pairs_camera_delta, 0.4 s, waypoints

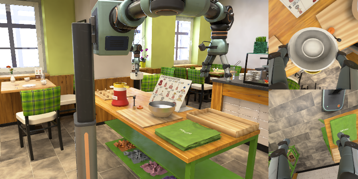R 331 -54 838, -1 98 21, -30 -20 93, 126, tips 0 -75 146, 12 74 147, -12 74 147. L 23 -149 1914, -1 98 21, -7 21 -98, 114, tips 0 65 146, 12 -66 147, -12 -66 147. Base. Camera 562, 0 -98 -21

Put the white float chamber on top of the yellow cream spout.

R: position x=+1 y=+0 z=+1 | L: position x=+1 y=+0 z=+0 rotation rx=-0.1 ry=+0.0 rz=+0.0 grip=-15 thumb thumb_x=+0 thumb_y=-22 thumb_z=+3 index index_x=+0 index_y=+19 index_z=+3 middle middle_x=+0 middle_y=+20 middle_z=+3 | base forward=+29 left=-26 turn_left=+11.2
